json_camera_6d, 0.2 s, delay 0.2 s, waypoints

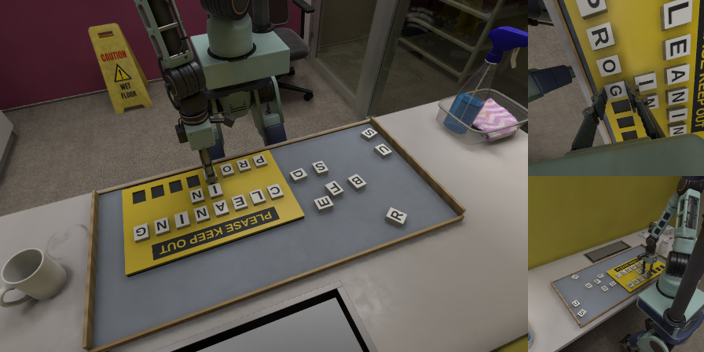R -156 -17 824, 3 66 75, 35 69 -63, 41. Base. Camera 1400, -4 -67 -74
{"arm": {"position": [-0.156, -0.017, 0.824], "rotation": [0.938, -0.280, 0.205, 0.346, 0.694, -0.631], "gripper": 0.041}, "base": [0.000, 0.000, 0.000]}

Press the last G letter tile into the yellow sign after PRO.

{"arm": {"position": [-0.156, -0.005, 0.838], "rotation": [0.943, -0.267, 0.199, 0.332, 0.698, -0.635], "gripper": 0.030}, "base": [0.000, 0.000, 0.000]}
